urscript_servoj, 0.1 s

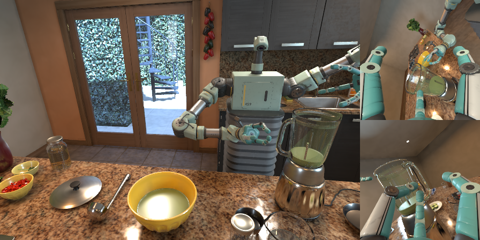R joints 57 37 -89 128 -36 -73 -89, 519 -26 299, 80 46 38, 53 -27 -80, 42, tips 0 -14 147, 52 30 147, -12 7 147. L joints -20 130 9 101 9 81 114, 436 215 475, 7 -98 -19, -91 2 -42, 142, tips 0 82 147, 71 -41 147, -71 -41 147. Torso joints 472. Camera 1306 -231 666, -91 -17 -37, -17 98 -3
servoj([1.0020, 0.6525, -1.5500, 2.2345, -0.6342, -1.2775, -1.5456]) # right
rq_move(179) # right
set_thumb([0.000, -0.014, 0.147]) # right
set_index([0.052, 0.030, 0.147]) # right
set_middle([-0.012, 0.007, 0.147]) # right
servoj([-0.3536, 2.2743, 0.1569, 1.7679, 0.1543, 1.4063, 1.9918]) # left
rq_move(0) # left
set_thumb([0.000, 0.082, 0.147]) # left
set_index([0.071, -0.041, 0.147]) # left
set_middle([-0.071, -0.041, 0.147]) # left
set_torso([0.472])

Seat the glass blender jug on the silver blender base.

servoj([1.0997, 0.8656, -1.5490, 2.2538, -0.7742, -1.0067, -1.3639]) # right
set_thumb([0.000, -0.015, 0.148]) # right
